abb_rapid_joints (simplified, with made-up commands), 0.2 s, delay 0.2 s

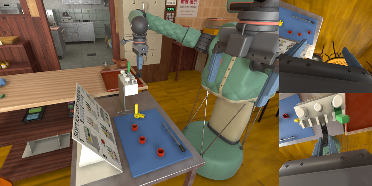R joints 115 45 -102 117 -72 87 -104, 659 -142 239, 0 1 -100, -11 -99 -1, 17. L joints 135 62 -115 108 114 -98 44, 674 389 366, 0 0 -100, 0 100 0, 110. Torso joints 446. Base. Camera 993 564 519, -37 -78 -50, -91 42 1
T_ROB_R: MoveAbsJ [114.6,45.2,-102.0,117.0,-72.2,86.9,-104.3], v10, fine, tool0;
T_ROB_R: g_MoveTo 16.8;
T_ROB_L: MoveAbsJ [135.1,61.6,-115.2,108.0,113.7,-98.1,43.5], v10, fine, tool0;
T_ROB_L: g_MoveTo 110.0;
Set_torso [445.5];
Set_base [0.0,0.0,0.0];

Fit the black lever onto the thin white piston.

T_ROB_R: MoveAbsJ [113.4,43.7,-101.9,111.9,-73.1,87.5,-107.9], v150, fine, tool0;
T_ROB_R: g_MoveTo 0.0;
